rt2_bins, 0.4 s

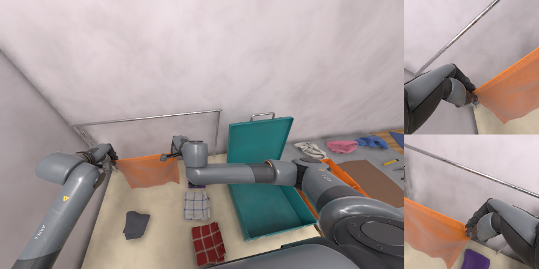R 511 45 321, 16 34 -92, 98 0 18, 0, tips 16 38 124, 24 51 125, 6 50 126, -13 48 121. L 511 297 322, 18 0 -98, -98 -2 -18, 0, tips 16 -39 124, 24 -52 125, 6 -51 125, -13 -48 121. Base. Head -10 45. Camera 130 -14 802, 70 -12 -71, -17 -98 0

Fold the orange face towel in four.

0 128 128 127 128 128 128 255 128 128 128 128 128 128 128 128 128 128 128 128 128 128 128 128 128 126 254 128 128 128 128 128 128 128 128 128 128 128 128 128 128 128 128 128
